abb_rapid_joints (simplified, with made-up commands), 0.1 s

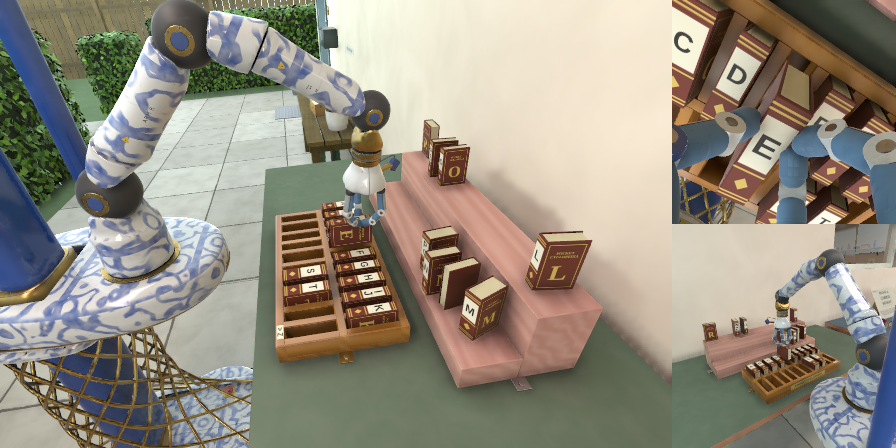R joints 8 35 9 89 -1 61 88, 551 3 996, -9 8 -99, 3 -100 -8, 16, tips 0 -24 146, 7 10 141, -6 10 141. Torso joints 580. Base. Camera 430 -666 1430, 8 83 -55, 99 -14 -7
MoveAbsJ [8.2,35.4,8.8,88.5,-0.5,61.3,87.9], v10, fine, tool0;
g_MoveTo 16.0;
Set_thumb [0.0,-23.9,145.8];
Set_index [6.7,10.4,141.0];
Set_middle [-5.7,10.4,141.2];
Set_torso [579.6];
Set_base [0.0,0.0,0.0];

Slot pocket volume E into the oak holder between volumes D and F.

MoveAbsJ [8.4,35.9,8.7,89.8,-0.2,59.0,88.5], v100, fine, tool0;
g_MoveTo 1.6;
Set_thumb [0.0,-2.9,135.8];
Set_index [-3.1,-2.5,132.9];
Set_middle [3.5,-3.4,132.1];
